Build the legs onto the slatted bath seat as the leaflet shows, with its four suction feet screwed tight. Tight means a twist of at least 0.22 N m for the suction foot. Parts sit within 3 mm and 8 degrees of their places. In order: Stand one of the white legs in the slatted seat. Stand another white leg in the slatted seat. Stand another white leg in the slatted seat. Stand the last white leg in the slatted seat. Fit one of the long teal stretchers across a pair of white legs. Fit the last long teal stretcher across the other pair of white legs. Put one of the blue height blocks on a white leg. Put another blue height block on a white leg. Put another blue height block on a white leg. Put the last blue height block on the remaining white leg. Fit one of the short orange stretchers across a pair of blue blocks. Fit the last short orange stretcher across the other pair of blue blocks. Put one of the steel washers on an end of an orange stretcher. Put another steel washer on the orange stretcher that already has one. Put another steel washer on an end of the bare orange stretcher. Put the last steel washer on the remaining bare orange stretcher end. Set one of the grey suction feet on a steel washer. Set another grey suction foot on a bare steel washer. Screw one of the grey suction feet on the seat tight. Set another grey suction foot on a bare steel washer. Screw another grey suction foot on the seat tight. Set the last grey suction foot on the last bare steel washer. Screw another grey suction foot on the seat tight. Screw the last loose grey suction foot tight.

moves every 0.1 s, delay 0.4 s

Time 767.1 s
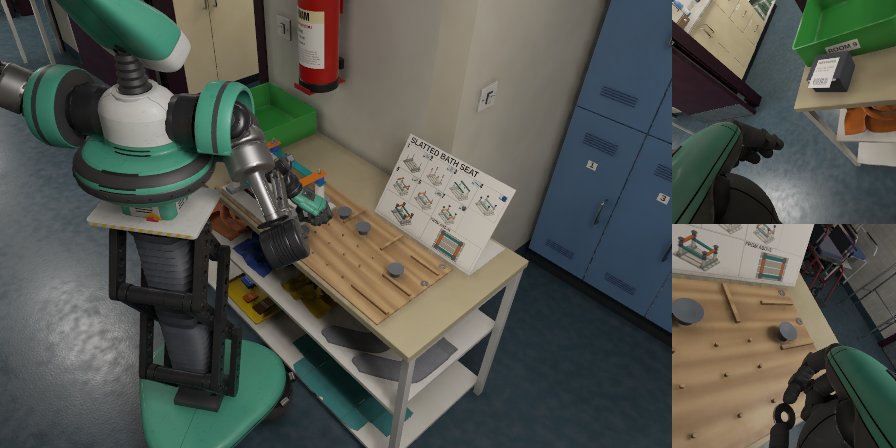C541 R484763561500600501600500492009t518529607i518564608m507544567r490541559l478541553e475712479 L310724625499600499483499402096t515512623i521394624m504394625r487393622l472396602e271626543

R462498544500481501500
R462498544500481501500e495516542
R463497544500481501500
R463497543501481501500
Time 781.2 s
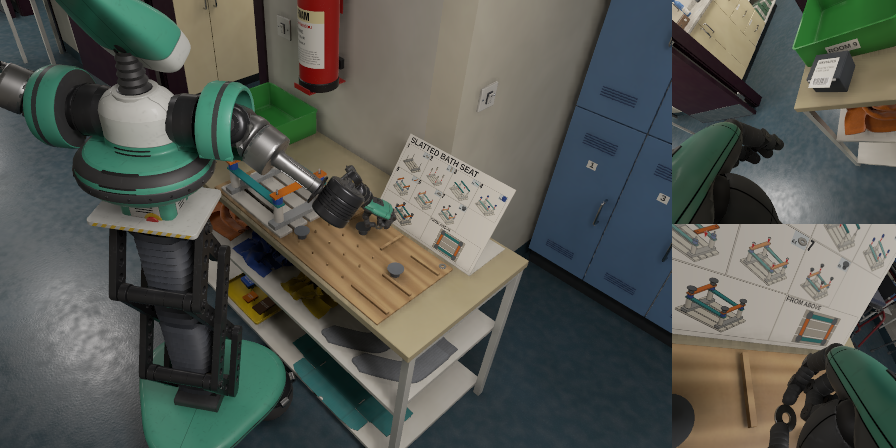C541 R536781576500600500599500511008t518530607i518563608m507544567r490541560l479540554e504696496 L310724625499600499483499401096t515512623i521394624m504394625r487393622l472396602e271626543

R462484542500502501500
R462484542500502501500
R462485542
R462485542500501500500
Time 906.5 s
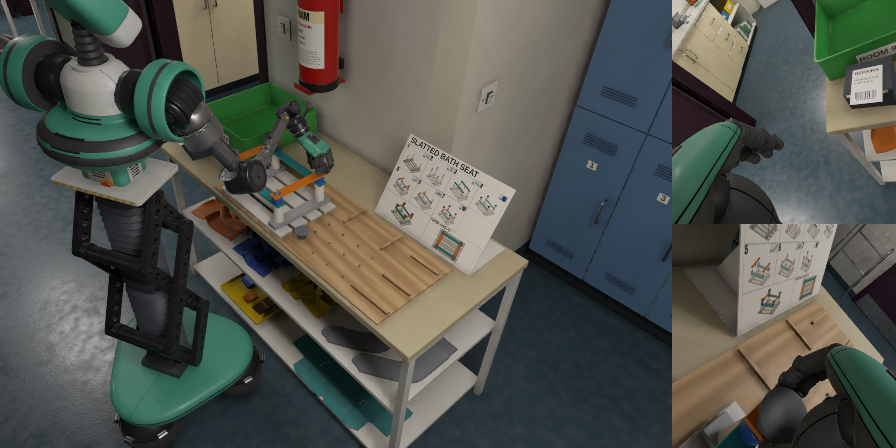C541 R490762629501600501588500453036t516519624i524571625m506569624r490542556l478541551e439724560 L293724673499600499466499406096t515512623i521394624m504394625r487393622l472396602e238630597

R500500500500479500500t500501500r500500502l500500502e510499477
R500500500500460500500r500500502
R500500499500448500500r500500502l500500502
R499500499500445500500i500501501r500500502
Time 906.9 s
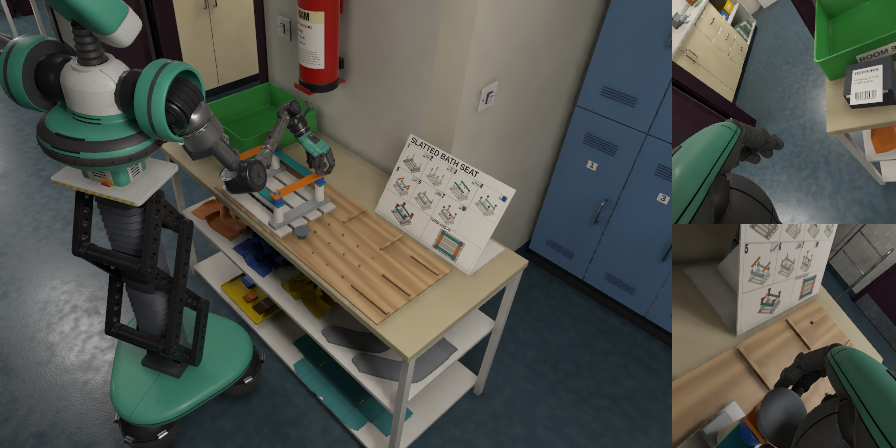C541 R490762629500600501588500453046t515515624i524577625m506576625r490540561l479539556e439724560 L293724673499600499466499406096t515512623i521394624m504394625r487393622l472396602e238630597

R500500499500445500500r500500502l500500502e527478450
R499500500500446501500r500500502
R499500501500446501500
R499499501501446501500
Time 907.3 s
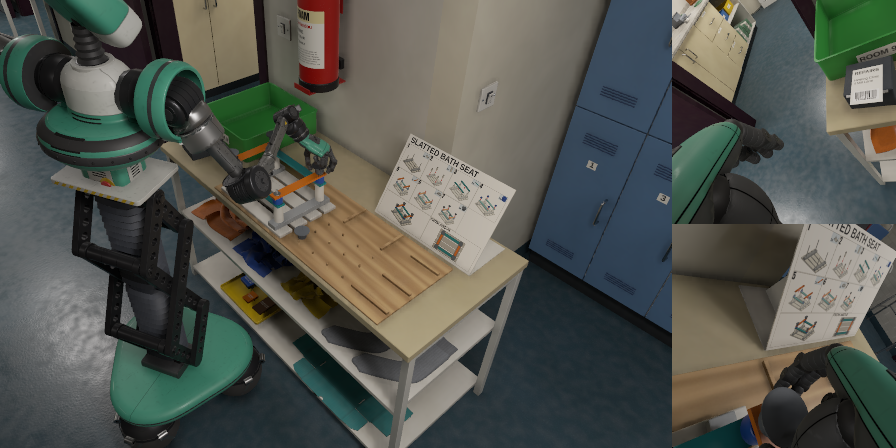C541 R490762629501600500600499507046t515516624i524577625m506578625r490540564l478539558e447721541 L293724673499600499466499406096t515512623i521394624m504394625r487393622l472396602e238630597

R500499500501448501500
R500499499501451501500
R501499500501454501500
R502499500501456501500
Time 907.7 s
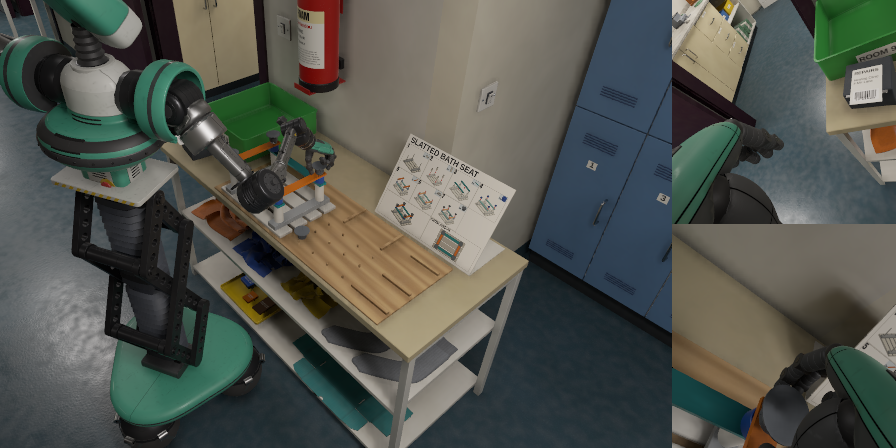C541 R489763629501600499567500574047t515516624i524578626m506578625r490540566l478539560e458709526 L293724673499600499466499406096t515512623i521394624m504394625r487393622l472396602e238630597

R503499500501455501500
R501499500500451501500
R499499501501447501500
R499499501501446501500
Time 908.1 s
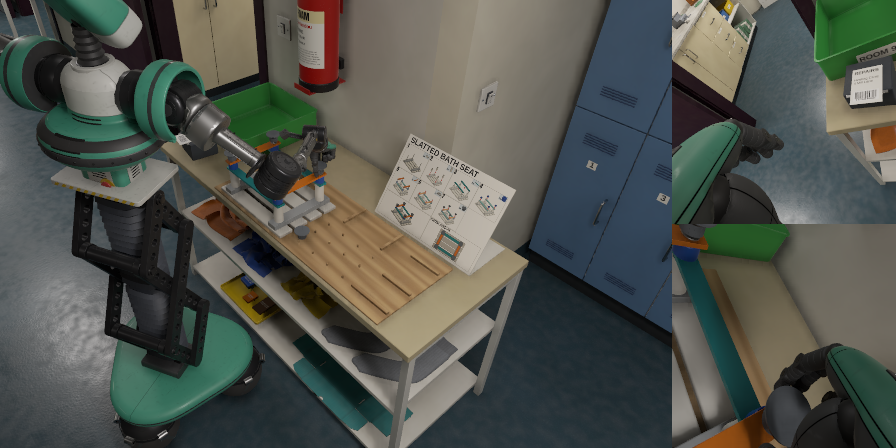C541 R489763629501600499506501600047t515516624i524578626m506578625r490540566l478539560e468695527 L293724673499600499466499406096t515512623i521394624m504394625r487393622l472396602e238630597

R499499500500446501500
R499499500499446501500
R499499501499452501500e497490557
R499498501499470501500
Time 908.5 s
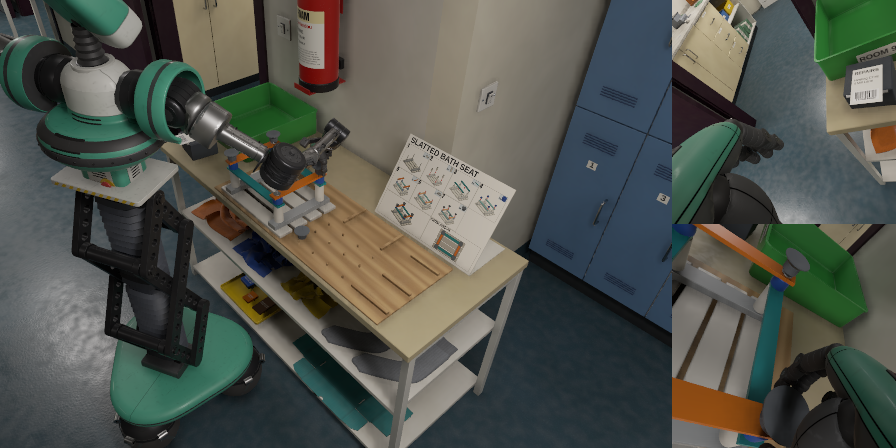C541 R489763629501600500448501586047t515516624i524578626m506578625r490540566l478539560e469699536 L293724673499600499466499406096t515512623i521394624m504394625r487393622l472396602e238630597

hold
hold
hold
Rt500504501i500495500m500496500
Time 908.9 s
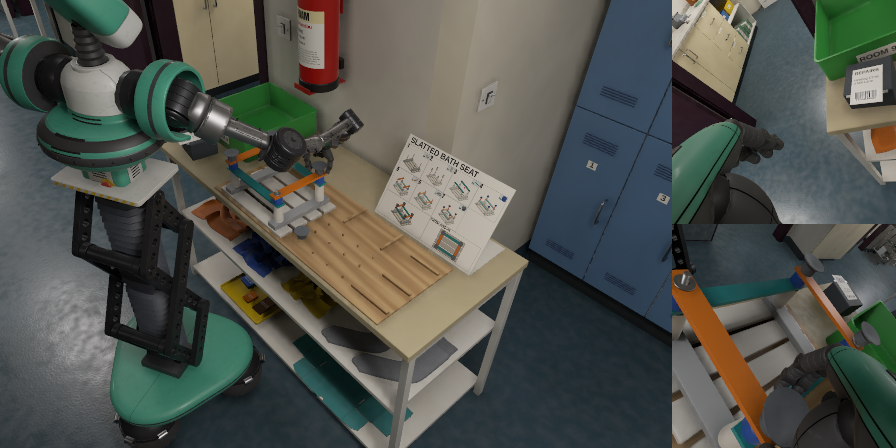C541 R489763629500600501403499524047t515516624i524578626m506578625r490540566l478539560e468697562 L293724673499600499466499406096t515512623i521394624m504394625r487393622l472396602e238630597

Rt500509501i500490500m500490500
Rt500512500i500488500m500488500
R500500500t500502499i500500499m500500499
Rt500508498i499500499m500502499r500500498l501500498
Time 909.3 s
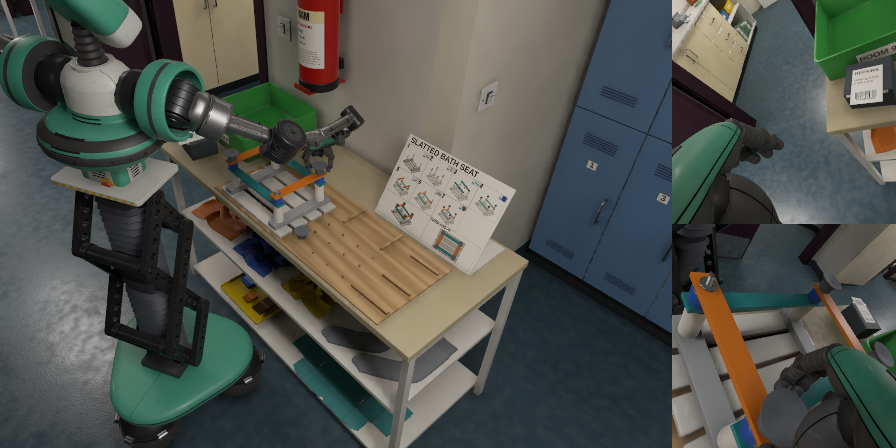C541 R489762629500600501402499520047t515516624i524578626m506578625r490540566l478539560e468697562 L293724673499600500466499406096t515512623i521394624m504394625r487393622l472396602e238630597

Rt501515496i499496498m500499498r500500497
R499499500500507499500t501518496i499494499m500495498l501501497
R499500501500527499500t502520495i499492498m500493498r500500497
R498499501500546499500i499491499m500494499r500500497l501500498
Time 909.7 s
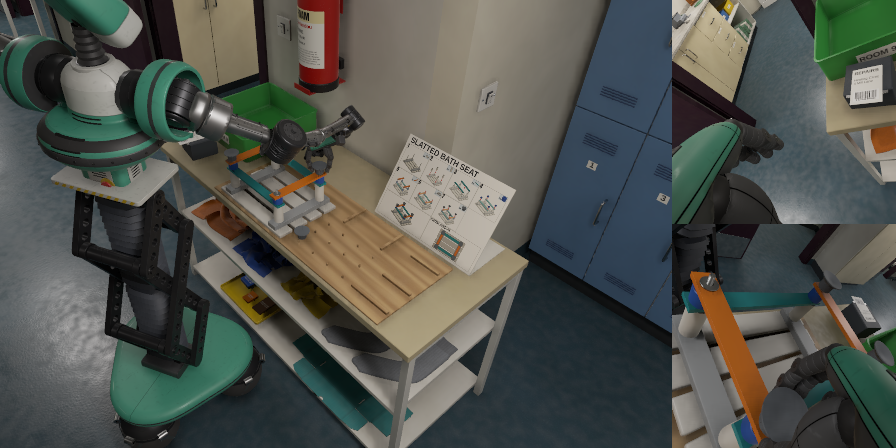C541 R490763629500600500402499520035t515520625i524570625m506570625r490540566l478539560e468697562 L294724673499600499466499406096t515512623i521394624m504394625r487393622l472396602e238630597

R498498500501557500500t501517496i499491498l500500498
R499499500501557500500r500500497l500500498
R500499501501553500500l500500498e505482450
R500499501500549499500m500494498r500501497l500501498
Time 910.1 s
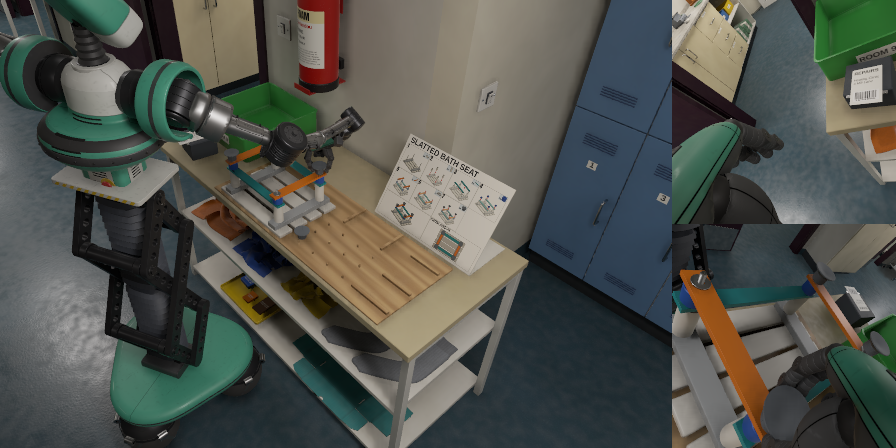C541 R490763629500600500406500534028t515525623i524569625m506568623r490540562l479540557e468698557 L294724673499600499466499406096t515512623i521394624m504394625r487393622l472396602e238630597

R500499501500546499500e505479472
R499499502500544500500e495499480
R499499502500544500500t502517496r499501499l500501498e485519485
R500499501500546500500
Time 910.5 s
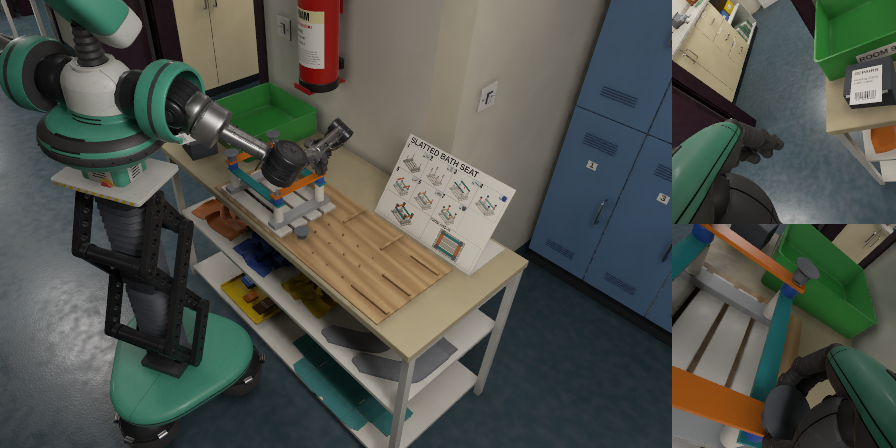C541 R489763628500600500456500590028t515525623i524568624m506568624r491540559l479540554e470696534 L293724673499600500466499406096t515512623i521394624m504394625r487393622l472396602e238630597

R501499501500550500500e473541500
R501499501499554499500r500501499
R501499501499557499500
R502499500499558499500
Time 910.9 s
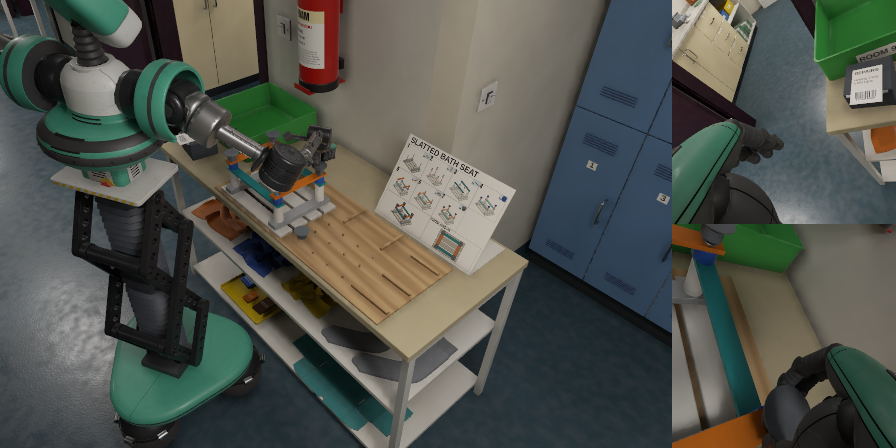C541 R489763629500600500525500597028t515525624i524568624m506567624r490541557l478541552e466697524 L293724673499600500466499406096t515512623i521394624m504394625r487393622l472396602e238630597

R502499500499559500500
R502499500499560500500e474525555
R502498500499559500500t500516496i499493499m499496498r500501500
R501498499498543500500t500507499i500497500m500498500
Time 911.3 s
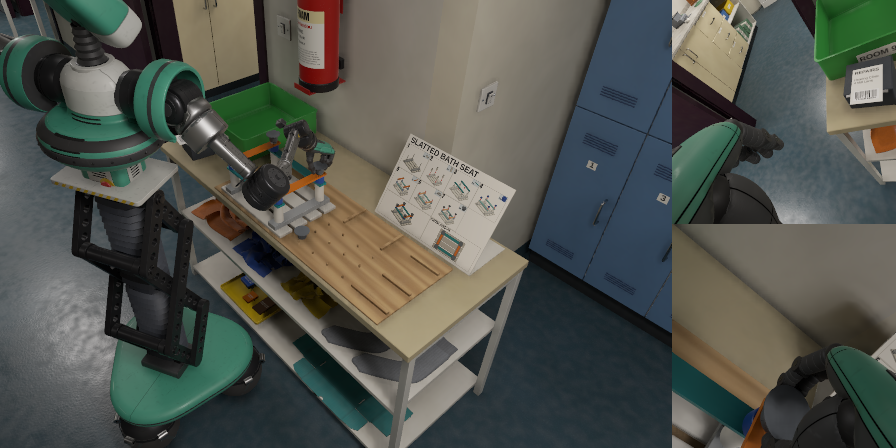C541 R489763629500600501584499553028t515525624i524568624m506567624r490542556l478542551e453715532 L293724673499600499466499406096t515512623i521394624m504394625r487393622l472396602e238630597

R501498499498521501500t500501500i500501500m500501500r500499500
Rt501499500i500501500r500499500
Rt501500500i500502500m500502500
Rt501500500i500502500m500503500
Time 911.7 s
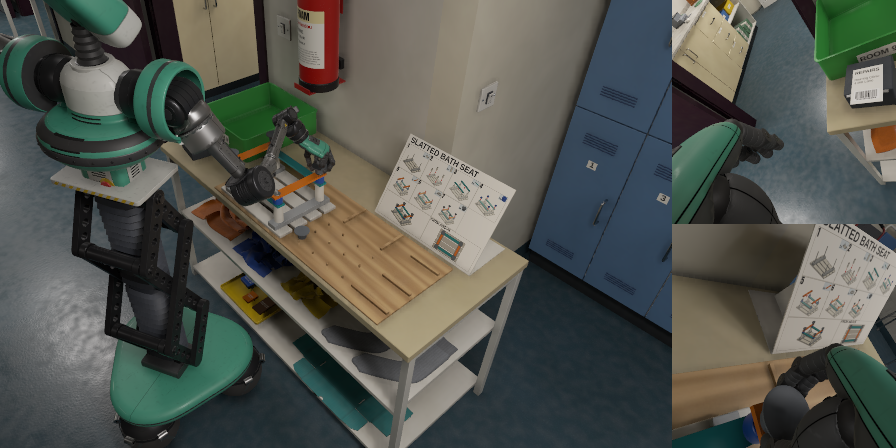C541 R490763629501600502597500476028t516524624i524568625m506567624r490543556l478542551e444723553 L293724673499600499466499406096t515512623i521394624m504394625r487393622l472396602e238630597

Rt500499500i500504500m500504500
Rt499496500i500506500m500507501r500500503l500500503
Ri500506500m500507501r500499504l500499503
Rt498496500r500499507l501498506
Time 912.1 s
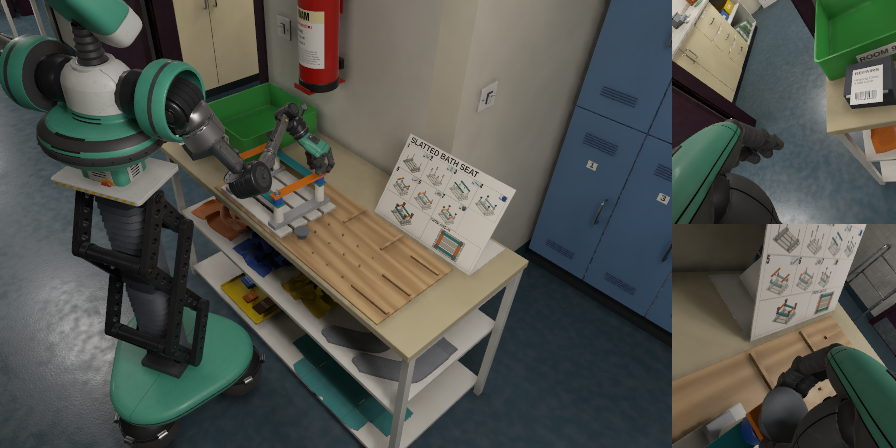C541 R490763629501600501594500467034t516520624i524570625m506568624r490542556l478542551e443723554 L293724673499600499466499406096t515512623i521394624m504394625r487393622l472396602e238630597

Rt499499500i500502501l500499504
Rr500499504l500500503
R499500500500499500500t500501500r500500502l500500502
R500500500500484500500m500501501r500500502
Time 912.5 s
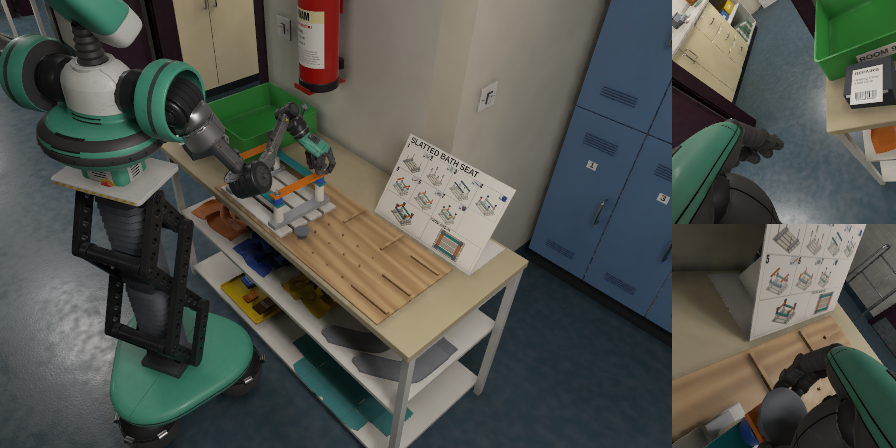C541 R490762629500600500594500467045t516516624i524576625m506576625r490541560l478541554e444723555 L293724673499600499466499406096t515512623i521394624m504394625r487393622l472396602e238630597

R500500500500462500500
R500500499500447500500l500500501e524484446
R500500499500442500500
R499500499500441501500
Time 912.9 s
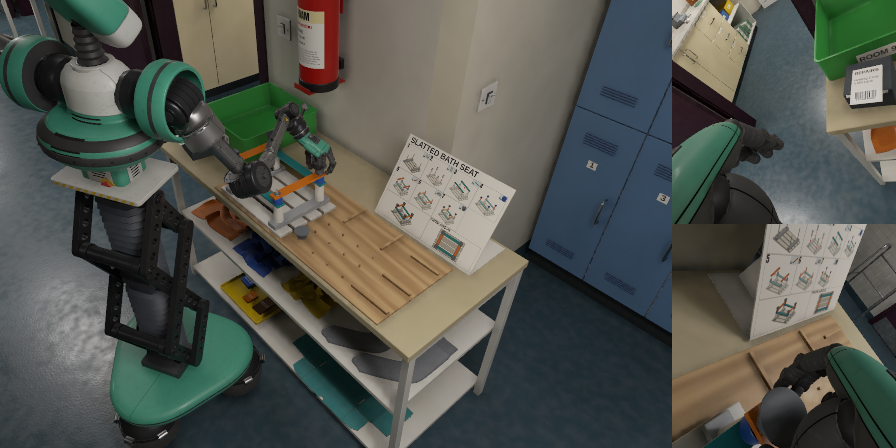C541 R490762629500600500594500467047t515515624i524578626m506577625r490540564l478540558e444723554 L293724673499600499466499406096t515512623i521394624m504394625r487393622l472396602e238630597

R499500500501441501500l501499501
R499499501501442501500
R499499501501444501500
R500499500501449501500
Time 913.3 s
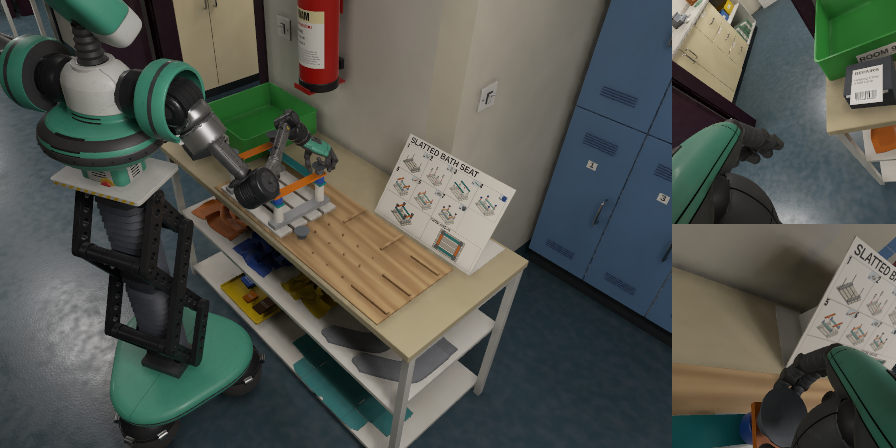C541 R490763629501600500595499530047t515516624i524578626m506578626r490540566l478540559e451718537 L293724673499600499466499406096t515512623i521394624m504394625r487393622l472396602e238630597

R501499499501455501500e524464506
R503498500501459501500
R502499500501458501500
R501499500501455501500
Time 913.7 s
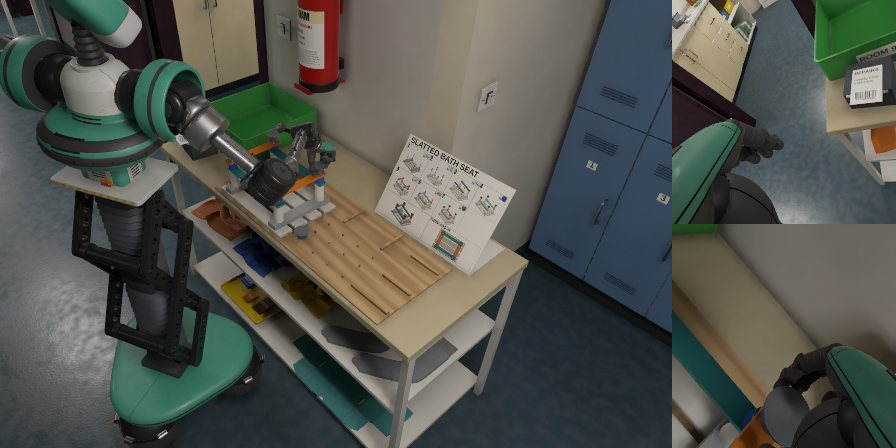C541 R489763629501600499535501594047t515516624i524578626m506578626r490540566l479539560e467697525 L293724673499600499466499406096t515512623i521394624m504394625r487393622l472396602e238630597

R500499501501451501500
R499499501500447501500
R498499501500443501500
R499499501500442501500
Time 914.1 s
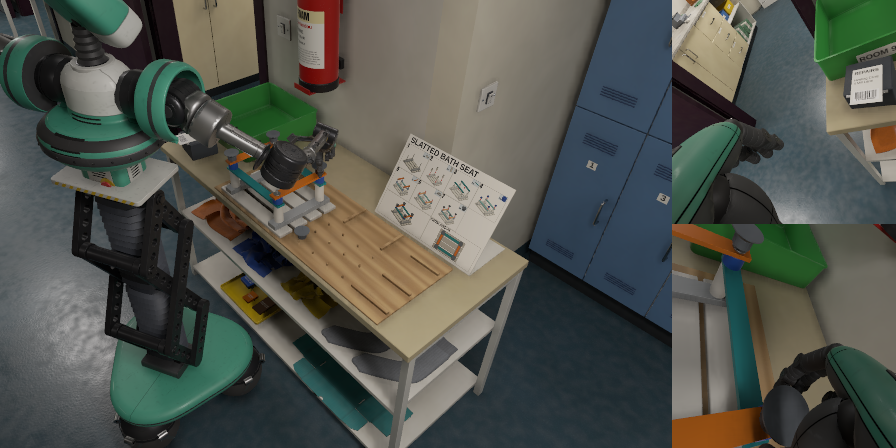C541 R489763629501600500476501597047t515516624i524578626m506578626r490540566l479539560e470695531 L293724673499600499466499406096t515512623i521394624m504394625r487393622l472396602e238630597

R499499501500448501500e496492560
R500498500499469500500
hold
hold
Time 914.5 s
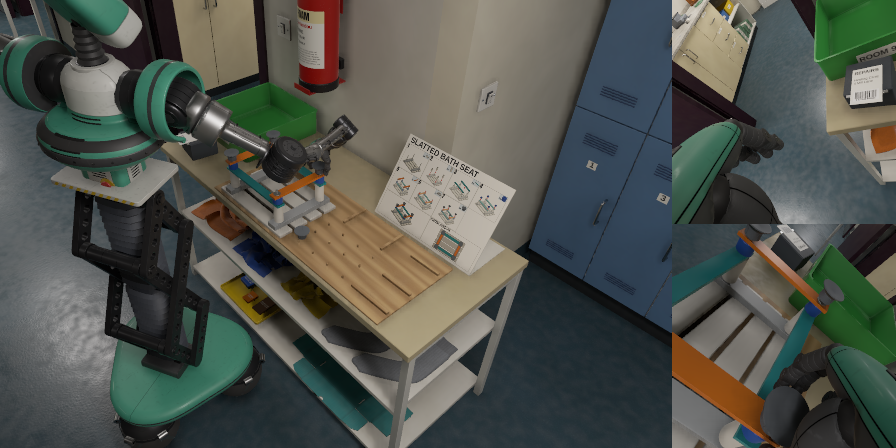C541 R489763629501600501422500563047t515516624i524578626m506578626r490540566l479539560e469699546 L293724673499600500466499406096t515512623i521394624m504394625r487393622l472396602e238630597

R500500499499500500500
hold
hold
hold
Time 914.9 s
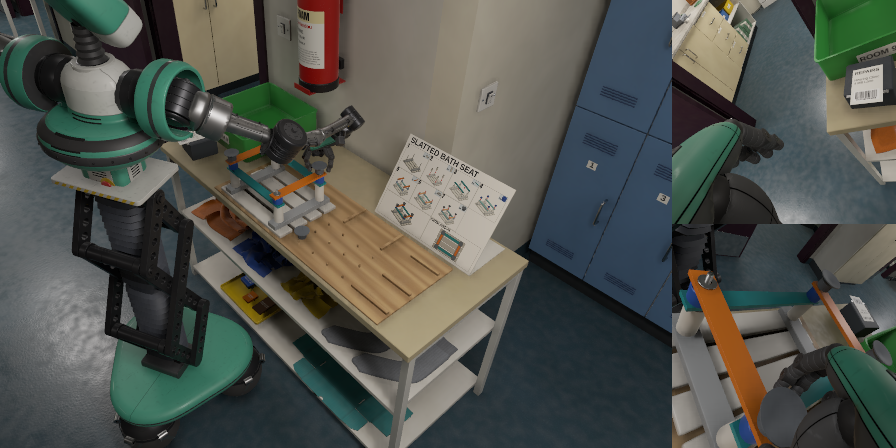C541 R489763629500600501402500520047t515516624i524578626m506578626r490540566l479539560e468697562 L293724673499600499466499406096t515512623i521394624m504394625r487393622l472396602e238630597

hold
hold
R499500500
hold
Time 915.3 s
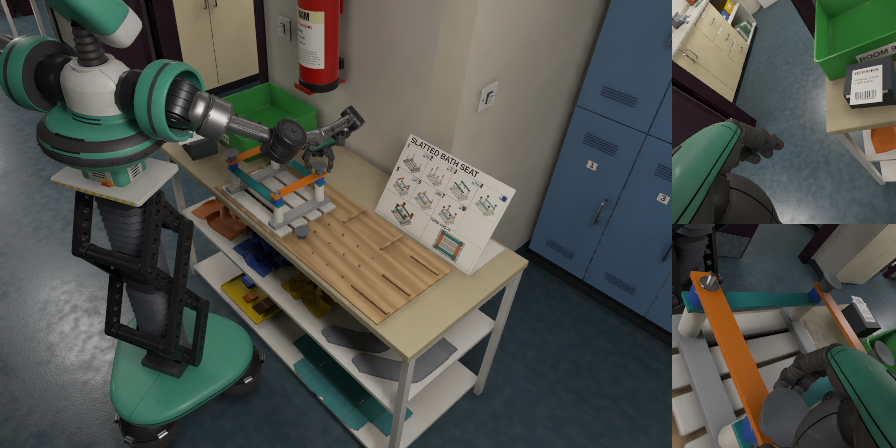C541 R489763629500600501402500520047t515516624i524578626m506578626r490540566l479539560e468697562 L293724673499600499466499406096t515512623i521394624m504394625r487393622l472396602e238630597

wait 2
Rt500504500i500495500m500495500
Rt500510500i500490500m500490500
Rt500512500i500488500m500488500
Rt500499500i499493500m500494500
Rt500502499i499498499m500499499
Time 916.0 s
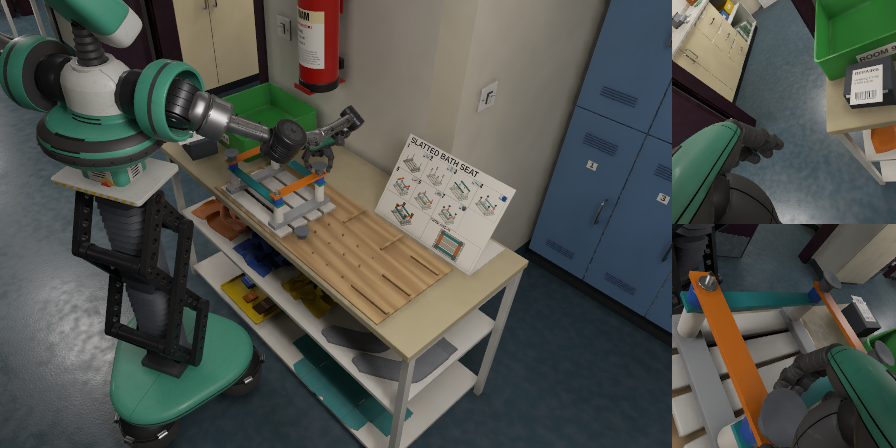C541 R489763629500600500402500520047t515516624i524577626m506578626r490540566l479539560e468697562 L293724673499600499466499406096t515512623i521394624m504394625r487393622l472396602e238630597

Rt501510498i499495498m500498498r500500499l500501498
Rt502520496i499492498m500494497r500500497l500500497
Rt502522495i499491498m500493497
R499499501500506500500r500500497l501500497
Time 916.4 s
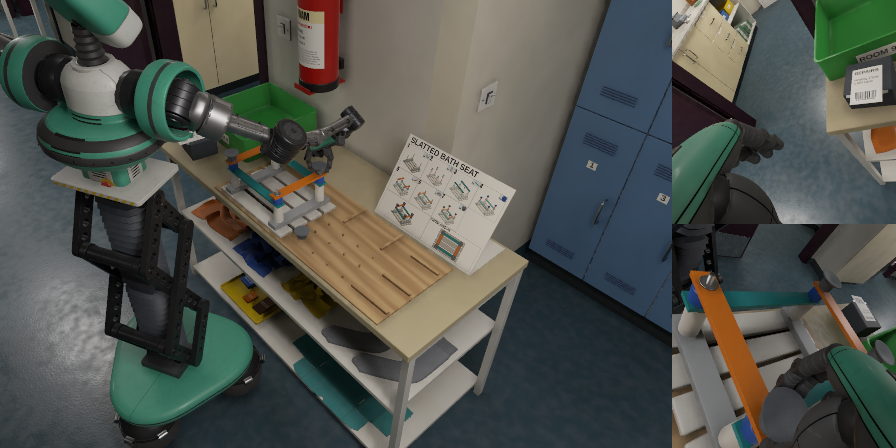C541 R490763629500600500402500520032t515520625i524569626m506567626r490540566l479539560e468697562 L294724673499600499466499406096t515512623i521394624m504394625r487393622l472396602e238630597

R499499501500527499500i499490497m499493498r500500497
R499499501500547499500l501501498
R500499500501557499500i498491498r500500497l500500498
R500499500501557499500
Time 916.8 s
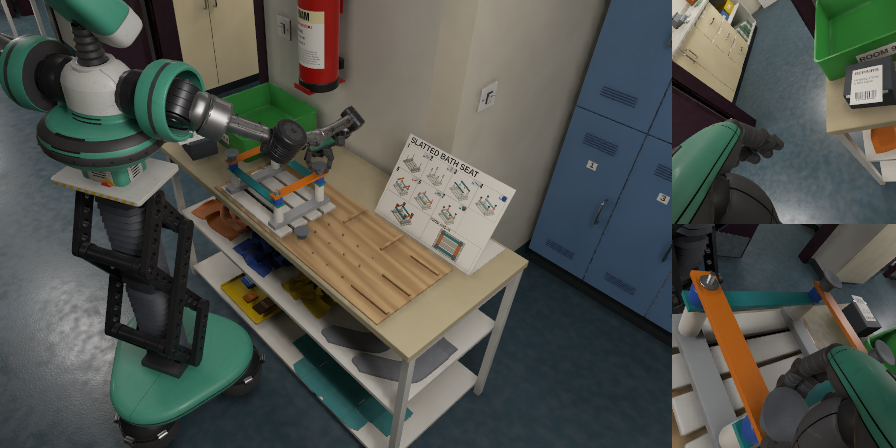C541 R490763629500600500402499521028t515523624i524567625m507565624r490540563l479539557e468697562 L294724673499600499466499406096t515512623i521394624m504394625r487393622l472396602e238630597

R500499500500553499500r499500497l500500498e507479451
R501499501500549500500
R501499501500545500500e506477475
R499499501500542500500t501519496r500501499l500501499e498493481
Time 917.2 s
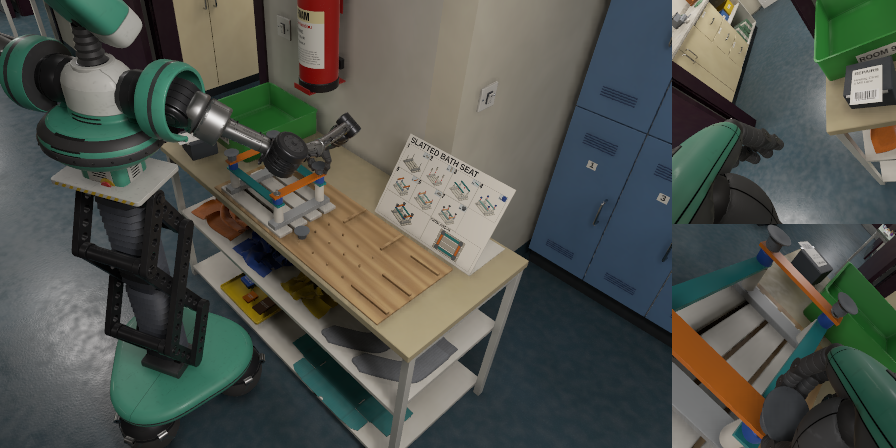C541 R489763629500600500434500575027t515523624i524566625m506565624r491540560l479540554e470697539 L293724673499600499466499406096t515512623i521394624m504394625r487393622l472396602e238630597

R498499501500540500500e486519485
R499500501500544500500e474540489
R500500500499549500500r500501499l500501499
R501499500499553499500
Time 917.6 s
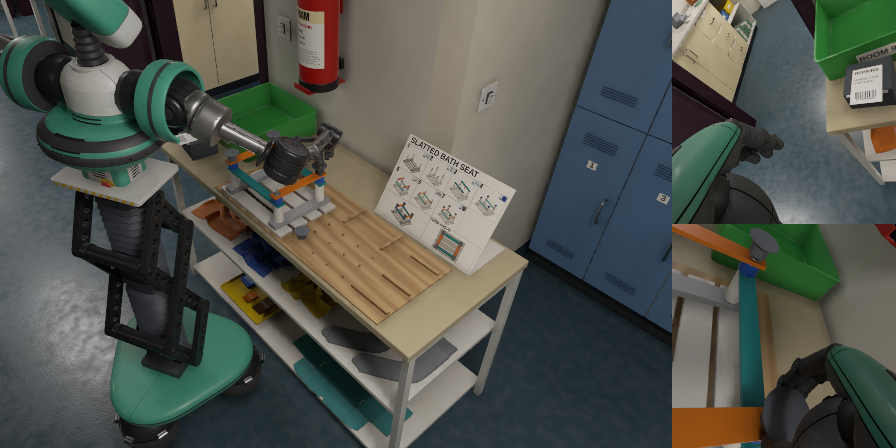C541 R489763629500600500495500600027t515523624i523567625m506565624r490540558l479540553e471689527 L293724673499600499466499406096t515512623i521394624m504394625r487393622l472396602e238630597

R501499500499556499500
R501499500499558500500r500502499
R501499500499559500500
R501499499498559500500
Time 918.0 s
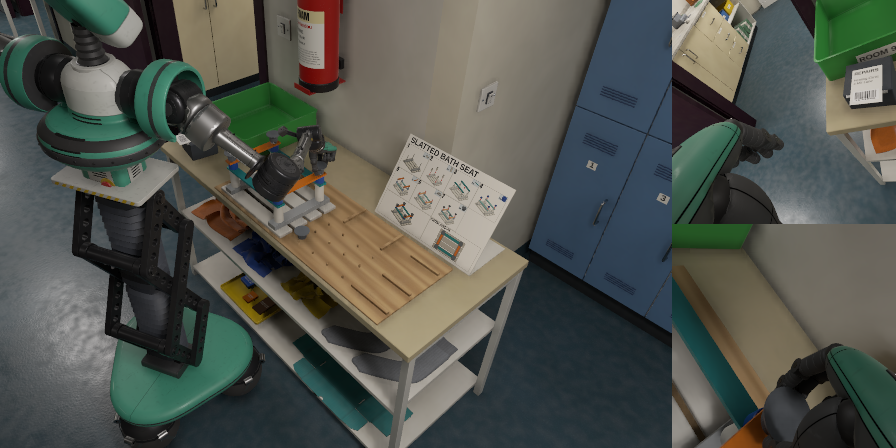C541 R489763629499600501555500584027t514524624i523567625m506565624r490541557l478541551e461706526 L293724673499600500466499406096t515512623i521394624m504394625r487393622l472396602e238630597

R500499499498559500500
R500499499498547500500t500510498i500495499m500496499
R499499500499525501500t499500500i500500501m500501500
R499498499499507501500t500499500i500501500
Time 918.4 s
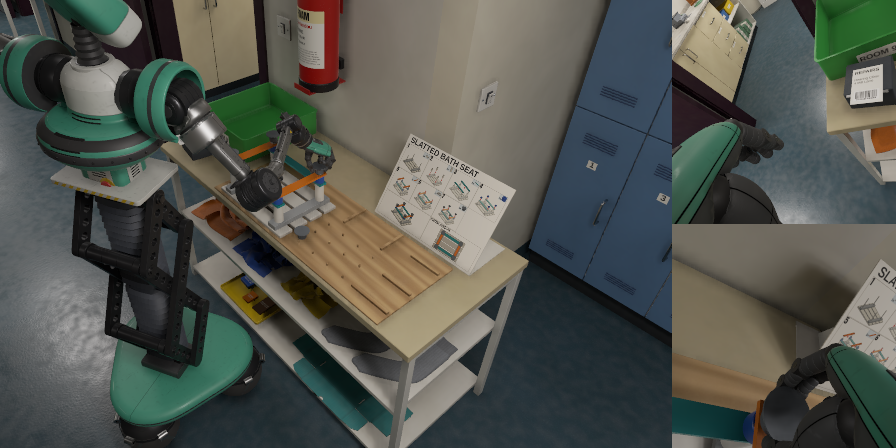C541 R489763629500600502596499529028t514523624i524567625m506565624r490543556l478542551e451718536 L293724673499600499466499406096t515512623i521394624m504394625r487393622l472396602e238630597

Rt500499500i499501500m500502500
R499499499t500499500i499501499m500502500
Rt500499500i500502500m500503500
Rt500494500i500509500m500509501r500498504l500500502
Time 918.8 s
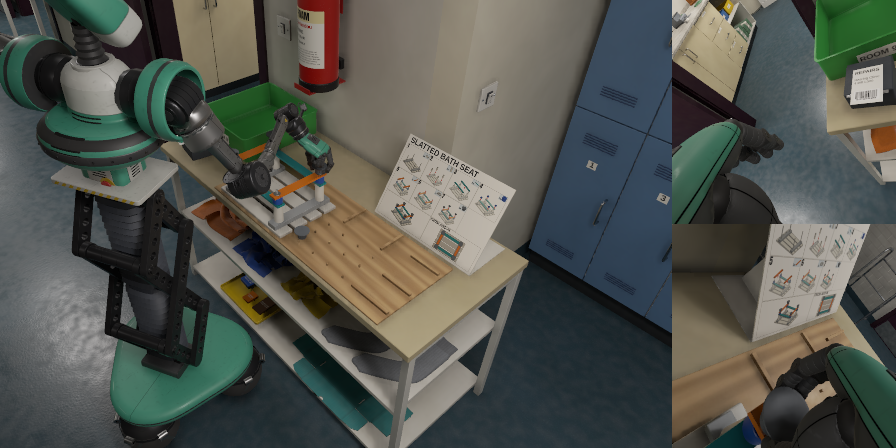C541 R490763629501600501594500466031t514521624i524568626m506566625r490543556l478542551e443723555 L293724673499600499466499406096t515512623i521394624m504394625r487393622l472396602e238630597

Rt500493500i500510500m500509501l500499503
Rt500496500i500507500r500498507l501497504
Rt501500500i500501500m500503500l501498505
R500500500500489500500l500500503
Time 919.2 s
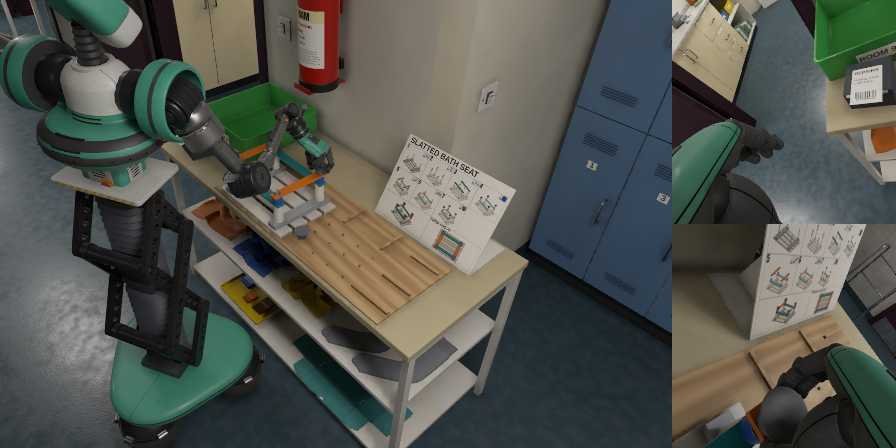C541 R490763629500600500594500466036t515519624i524571625m506569625r490543556l478542551e443723555 L293724673499600499466499406096t515512623i521394624m504394625r487393622l472396602e238630597

R501500500500470500500t500502500r500500502l500500503e514495468
R501500499500455500500t500501500r500500502
R500500499500449500500
R500500500501448501500r500500502l500500501e525476453
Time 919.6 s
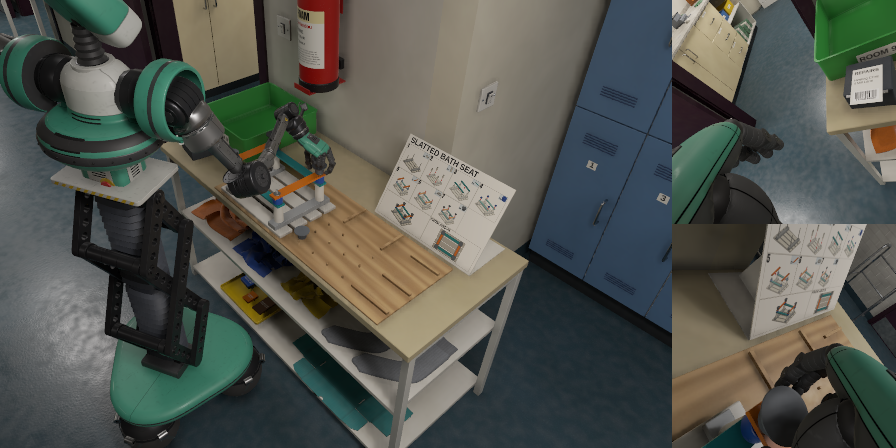C541 R490763629500600500594500467049t515514624i524579625m506577625r490541562l479539556e443723555 L293724673499600499466499406096t515512623i521394624m504394625r487393622l472396602e238630597

R500500500501448501500
R500499500501448501500
R499499500501448501500
R499499500501450501500
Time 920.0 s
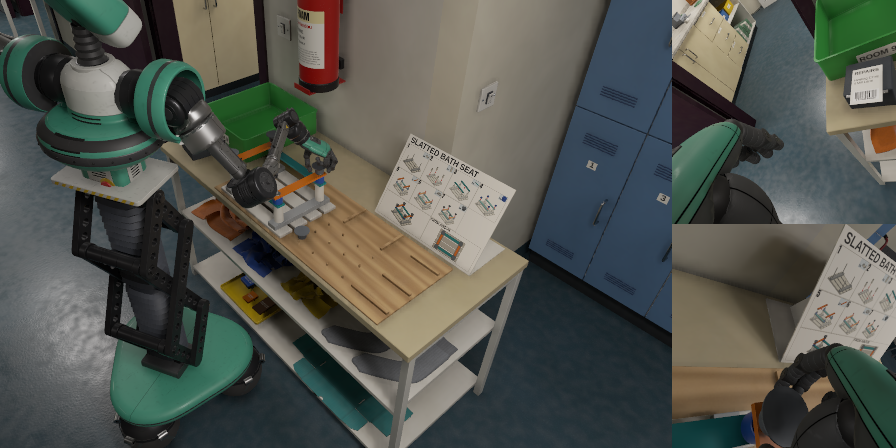C541 R490763629501600499596500528047t515516624i524578626m506577625r490541565l478539559e452717535 L293724673499600499466499406096t515512623i521394624m504394625r487393622l472396602e238630597

R500499500501453501500
R501499500501456501500
R503498500501458500500
R503498500501459500500
